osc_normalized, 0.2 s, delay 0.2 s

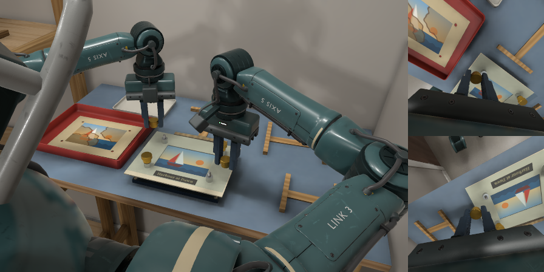R 474 -152 93, 0 0 -100, 23 97 0, 24. L 565 56 92, 0 -1 -100, 38 -92 1, 24. Base. Camera -81 -269 546, 79 24 -57, 30 -95 2

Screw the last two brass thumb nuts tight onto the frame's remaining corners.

[-0.001, 0.072, 0.004, -0.002, 0.001, 0.424, 0.62, 0.008, -0.064, 0.004, 0.001, 0.001, 0.617, 0.62, 0.000, 0.000, 0.000]
